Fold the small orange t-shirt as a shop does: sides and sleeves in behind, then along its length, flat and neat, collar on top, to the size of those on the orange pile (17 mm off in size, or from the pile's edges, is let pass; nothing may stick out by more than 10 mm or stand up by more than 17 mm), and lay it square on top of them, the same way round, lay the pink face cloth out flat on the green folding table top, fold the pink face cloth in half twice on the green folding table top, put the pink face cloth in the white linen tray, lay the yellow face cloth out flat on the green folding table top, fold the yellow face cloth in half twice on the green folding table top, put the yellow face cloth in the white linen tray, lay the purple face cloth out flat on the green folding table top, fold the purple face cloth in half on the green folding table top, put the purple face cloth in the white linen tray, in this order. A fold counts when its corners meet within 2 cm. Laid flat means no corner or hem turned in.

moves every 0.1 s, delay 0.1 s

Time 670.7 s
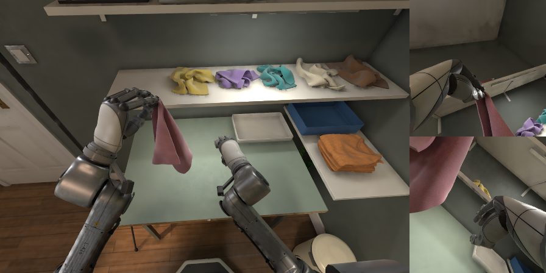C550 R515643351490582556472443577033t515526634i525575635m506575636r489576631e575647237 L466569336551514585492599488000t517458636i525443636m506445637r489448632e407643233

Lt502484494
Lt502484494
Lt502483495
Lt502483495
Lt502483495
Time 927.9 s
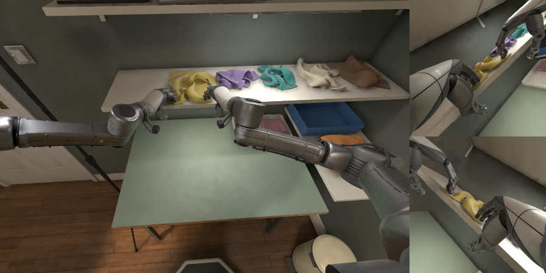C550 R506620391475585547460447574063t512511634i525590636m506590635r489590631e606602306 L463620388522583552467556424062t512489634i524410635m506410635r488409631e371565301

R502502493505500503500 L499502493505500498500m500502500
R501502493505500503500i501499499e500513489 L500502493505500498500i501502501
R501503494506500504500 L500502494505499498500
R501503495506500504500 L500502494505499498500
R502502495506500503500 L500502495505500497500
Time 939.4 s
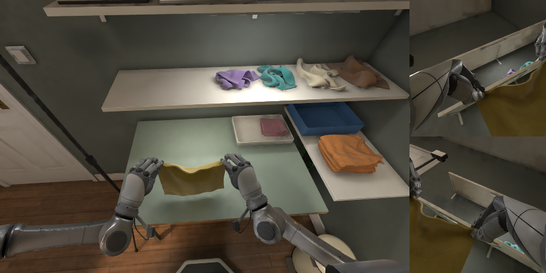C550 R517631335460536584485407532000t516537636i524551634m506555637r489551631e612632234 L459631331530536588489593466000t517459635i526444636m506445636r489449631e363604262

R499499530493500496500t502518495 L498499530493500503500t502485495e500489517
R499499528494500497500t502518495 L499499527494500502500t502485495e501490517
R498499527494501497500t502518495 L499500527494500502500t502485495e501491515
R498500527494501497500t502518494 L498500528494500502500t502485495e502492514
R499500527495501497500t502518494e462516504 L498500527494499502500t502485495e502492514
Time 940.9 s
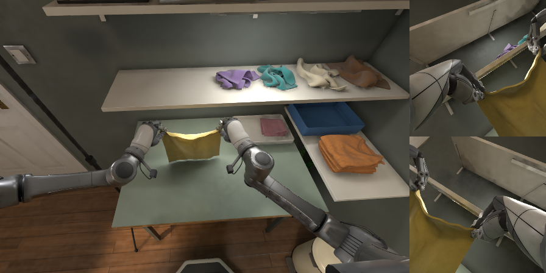C550 R515634374466561571474421555000t516537636i524551634m506555637r489551631e601635264 L456633370525561575480579442000t517459635i526444636m506446636r489449631e366592281

Rt502519494 Lt502485495
Rt502519494 Lt502485495
Rt502519494 Lt502485495
Rt502519494 Lt502485495
Rt502519494 Lt502485495
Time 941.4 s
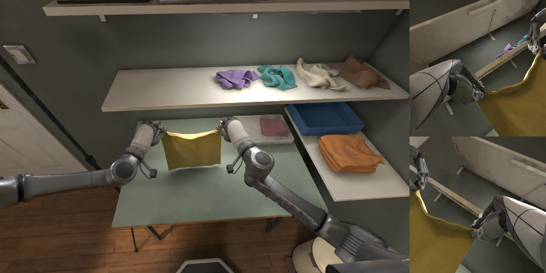C550 R515633374466561571474421555000t516537636i524551634m506555637r489551631e601634264 L456633370525561575480579442000t517459635i526444636m506446636r489449631e366592281

Rt502519494 Lt502485495
Rt502519494 Lt502485495
Rt502519494 Lt502485495
Rt502519494 Lt502485495
Rt502519494 Lt502485495
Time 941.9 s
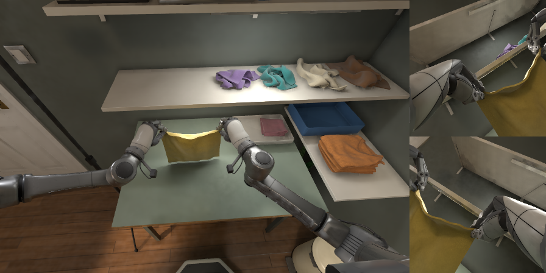C550 R515633374466561571474421555000t516537636i524551634m506555637r489551631e601634264 L456633370525561575480579442000t517459635i526444636m506446636r489449631e366592281

Rt502519494 Lt502485495
Rt502519494 Lt502485495
Rt502519494 Lt502485495
Rt502519494 Lt502485495
Rt502519494 Lt502485495
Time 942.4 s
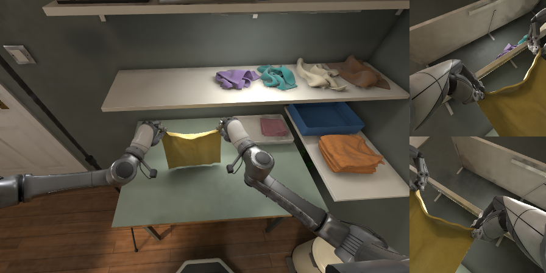C550 R515633374466561571474421555000t516537636i524551634m506555637r489551631e601635264 L456633370525561575480579442000t517459635i526444636m506446636r489449631e366592281

Rt502519494 Lt502485495
Rt502519494 Lt502485495
Rt502519494 Lt502485495
Rt502519494 Lt502485495
Rt502519494 Lt502485495
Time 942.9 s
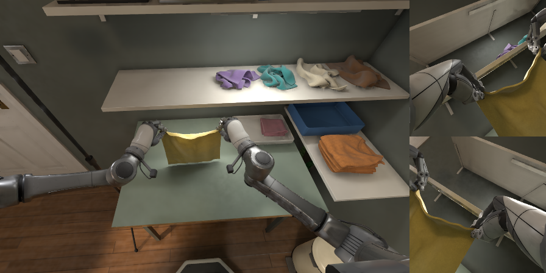C550 R515633374466561571474421555000t516537636i524551634m506555637r489551631e601635264 L456633370525561575480579442000t517459635i526444636m506446636r489449631e366592281

Rt502519494 Lt502485495
Rt502519494 Lt502485495
Rt502519494 Lt502485495
Rt502519494 Lt502485495
Rt502519494 Lt502485495
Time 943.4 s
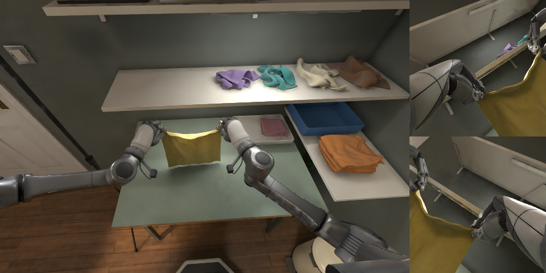C550 R515633374466561571474421555000t516537636i524551634m506555637r489551631e601635264 L456633370525561575480579442000t517459635i526444636m506446636r489449631e366592281

Rt502519494 Lt502485495
Rt502519494 Lt502485495
Rt502519494 Lt502485495
Rt502519494 Lt502485495
Rt502519494 Lt502485495
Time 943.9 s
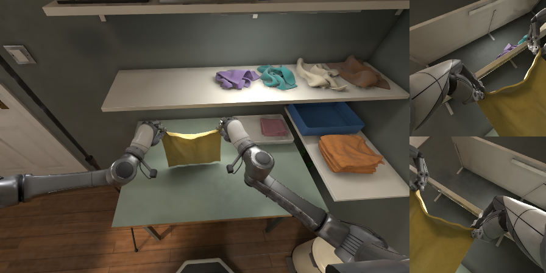C550 R515633374466561571474421555000t516537636i524551634m506555637r489551631e601635264 L456633370525561575480579442000t517459635i526444636m506446636r489449631e366592281

Rt502519494 Lt502485495
Rt502519494 Lt502485495
Rt502519494 Lt502485495
R501500505499500500500t502519494 L499500505499500500500t502485495
R501502513498500499500t502519494 L498502513498500500500t502485495
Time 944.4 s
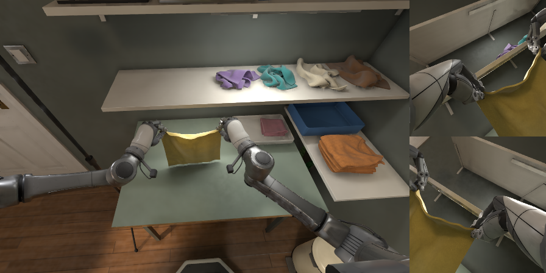C550 R515633374466561571474421555000t516537636i524551634m506555637r489551631e601635264 L456633370525561575480579442000t517459635i526444636m506446636r489449631e366592281

R501506515498500499500t502519494e499495516 L498506515498500501500t502485495
R502510512t502519494e496499509 L498510512498500501500t502485495
R502515502499500499500t502519494e492506496 L499514501t502485495
R501519490t502519494e487512482 L501518489t502485495
R501520482t502519494e484515473 L501520483t502485495
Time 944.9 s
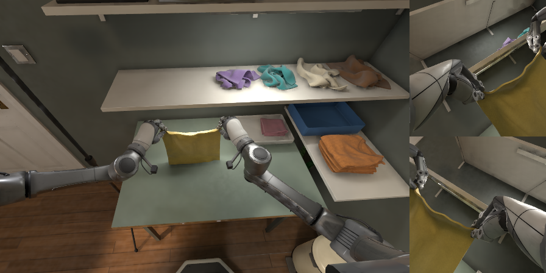C550 R515640379467564569472423558000t516537636i524551634m506555637r489551631e599634267 L455640374524564573480577439000t517459635i526444636m506446636r489449631e368592283

R502519481t502519494e482516471 L501520481t502485495
R502520482t502519494e479516470 L502520482t502485495
R501519483500500501500t502519494e474516467 L502519483t502485495
R501518482t502519494e465516462 L502517482t502485495
R501517481t502519494e452516458 L501517480t502485495
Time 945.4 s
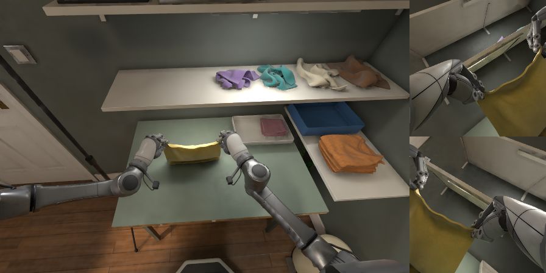C550 R516651370467564569473423558000t516537636i524551634m506555637r489551631e589642251 L456651366524564573480577439000t517459635i526444636m506446636r489449631e369599279

R501517479t502519494e446513458 L501516479t502485495
R502517479t502519494e450507463 L502516479t502485495
R502516479t502519494e457502469 L502516479t502485495
R502516479t502519494e464500473 L502516479t502485495
R503516480t502519494e470498477 L503516480t502485495
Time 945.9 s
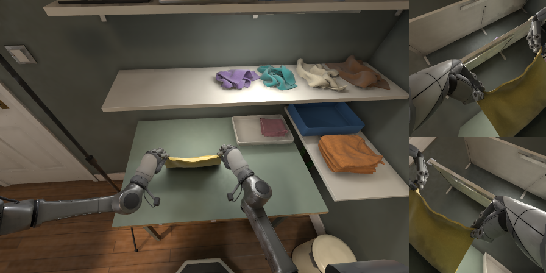C550 R517660359467564569472423558000t516536636i524551634m506555637r489551631e564648229 L456660355524564573480577439000t517459635i526444636m506446636r489449631e370604274

R503517480t502519494e479497479 L503516480t502485495
R502517479t502519494e486496481 L502516479t502485495
R502517479t502519494e490496482 L502516479t502485495
R501516480t502519494e493496484 L503516479t502485495
R501517481t502519494e494496485 L503517480t502485495
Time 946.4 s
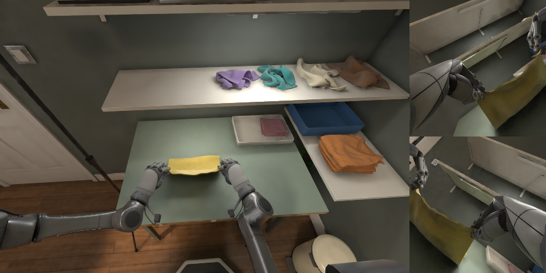C550 R517669349467564569473423558000t516536636i524551634m506555637r489551631e552646217 L457669345524564573480577439000t517459635i526444636m506446636r489449631e371610269

R502518481t502519494e495496486 L502518481t502485495
R502518480t502519494e496496486 L502518481t502485495
R502518480t502519494e498496487 L502518480t502485495
R502518480t502519494e499496488 L502517480t502485495
R502518481t502519494e499497489 L502517480t502485495
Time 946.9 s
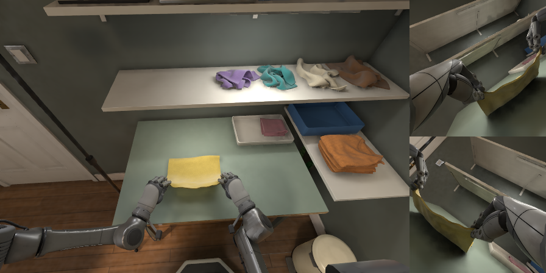C550 R518680338467564570473423558000t516536636i524551634m506555637r489551631e549644209 L458680333524564573480577439000t517459635i526444636m506446636r489449631e374615264

R502517481t502519494e501497489 L503517481t502485495
R502517480t502519494e502496489 L502517480t502485495
R502516479t502519494e503496489 L502516479t502485495
R502515479t502519494e504496489 L502515479t502485495
R502514479t502519494e505496489 L503514479t502485495
